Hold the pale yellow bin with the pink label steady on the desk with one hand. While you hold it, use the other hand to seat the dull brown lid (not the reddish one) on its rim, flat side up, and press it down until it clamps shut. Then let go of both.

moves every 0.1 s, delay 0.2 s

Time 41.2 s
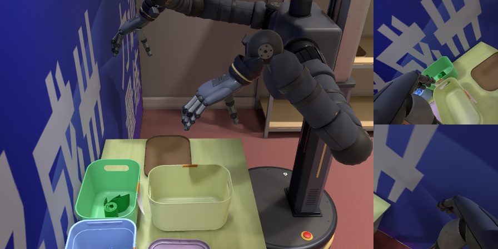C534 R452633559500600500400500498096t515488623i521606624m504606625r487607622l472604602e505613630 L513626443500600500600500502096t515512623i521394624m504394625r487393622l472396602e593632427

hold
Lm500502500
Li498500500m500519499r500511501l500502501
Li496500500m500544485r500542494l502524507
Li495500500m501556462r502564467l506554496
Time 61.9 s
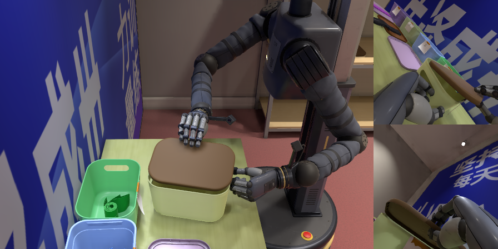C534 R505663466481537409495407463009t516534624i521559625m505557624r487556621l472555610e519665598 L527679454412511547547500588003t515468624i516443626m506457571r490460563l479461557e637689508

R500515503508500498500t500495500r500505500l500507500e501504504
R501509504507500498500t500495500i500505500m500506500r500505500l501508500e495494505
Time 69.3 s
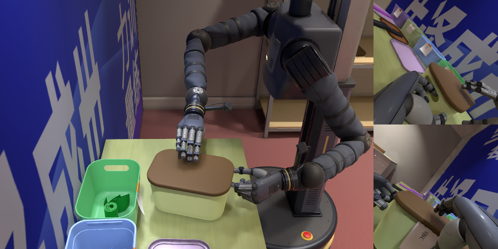C534 R505670465492574434491433426092t515488623i521596626m505595627r488606622l472604602e510635593 L531678450412511547547500588026t515483624i515427625m507456569r490461562l478460556e640688505

R503489514i500504499m500505499 L524498493r499500502l500500502e511491504
R503489517m500502499e494493517 L525497493t500505500i500494500e513488503
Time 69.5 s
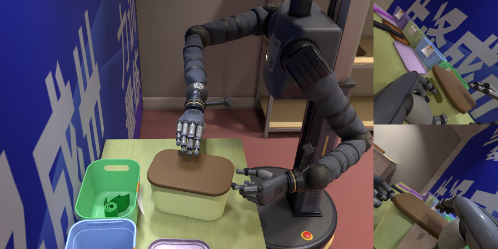C534 R505668467492574434491433426096t515488623i521605625m504605626r488606622l472605602e508632595 L536678448412511547547500588029t515484624i515423626m507457573r491461564l479462558e641687507

R502490519e494496520 L524495492e513488501
R503490521e494496521 L522494492t500505500i500495500r500499501l500499501e512489500
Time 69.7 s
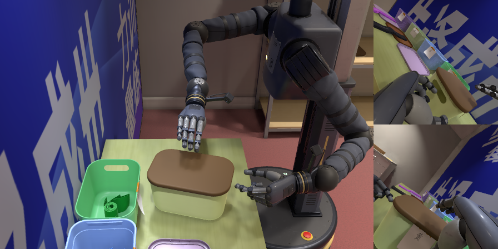C534 R506665472492574434491433426096t515488623i521606624m504606625r488606622l472605602e507630599 L543677446412511547547500588035t515487624i515419625m507457574r490461565l479462559e644684507

R503490522e495495523 L521493492t500504500e510491500
R504491524e495496525 L521492492t500506500i500495500
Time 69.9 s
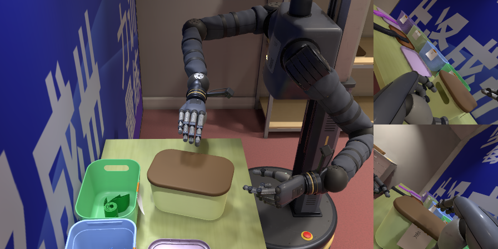C534 R506663475492574434491433426096t515488623i521606624m504606625r488606622l472605602e506629604 L546676444412511547547500588037t515489624i515417626m507457574r490461565l479461559e647681507

R504491526e496500525 L521491491
R503493520e497498521 L516492493
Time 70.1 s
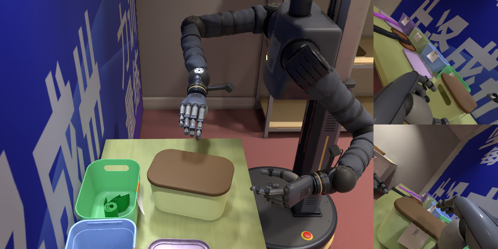C534 R507661481492574434491433426096t515488623i521606624m504606625r488606622l472605602e505628609 L551674442412511547547500588041t515492624i515415625m507457574r490460566l479461560e649680507

R501497509 L507496497
R500500501
